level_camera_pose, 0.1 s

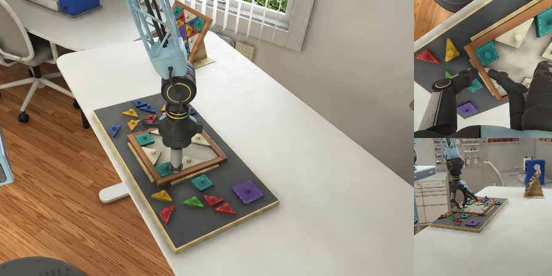R -27 734 745, 1 100 7, -1 -7 100, 20, tips 0 -22 176, 30 117 164, 0 20 179, -30 120 160. Base. Camera 822, 5 65 76, 100 -8 0
R493683436501600507499493600020t500500500i500500500m500500500r500500500 B500500500

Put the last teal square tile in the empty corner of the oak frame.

R504684433500600506487494599019t500499500i500506495m500500499r500503498
